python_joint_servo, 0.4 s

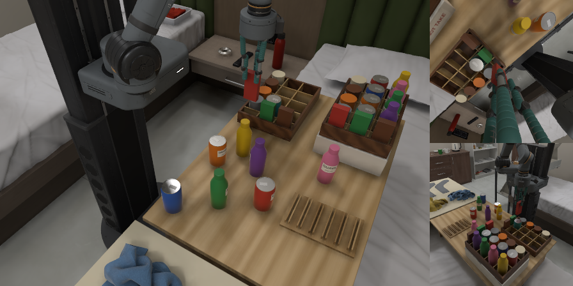R joints 38 -102 27 100 -17 62 47, 341 232 994, -1 -1 -100, 1 -100 1, 30. Torso joints 787. Base. Camera 719 -603 1562, -38 62 -69, 85 53 0
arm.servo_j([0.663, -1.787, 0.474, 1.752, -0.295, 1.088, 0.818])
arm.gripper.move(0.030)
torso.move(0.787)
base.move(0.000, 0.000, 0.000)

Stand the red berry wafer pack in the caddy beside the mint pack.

arm.servo_j([0.689, -1.812, 0.525, 1.781, -0.259, 0.978, 0.850])
arm.gripper.move(0.025)
